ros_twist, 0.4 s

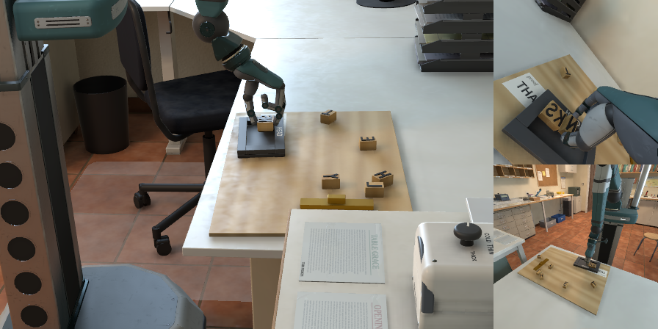R 453 -57 54, -4 -9 -99, 100 -3 -4, 18, tips 16 23 124, 15 68 126, 6 45 67. Base. Camera 452 -1701 732, -2 90 -43, 100 1 -4

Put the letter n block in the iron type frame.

twist: {linear: {x: 0.004, y: 0.007, z: -0.023}, angular: {x: 0.00, y: 0.00, z: 0.01}}
gripper: {position: 0.003}
thumb: {thumb_x: 0.000, thumb_y: 0.000, thumb_z: 0.000}
index: {index_x: 0.000, index_y: 0.000, index_z: 0.000}
middle: {middle_x: 0.000, middle_y: 0.000, middle_z: 0.000}
cmd_vel: {linear: {x: 0.000, y: 0.000}, angular: {z: 0.000}}
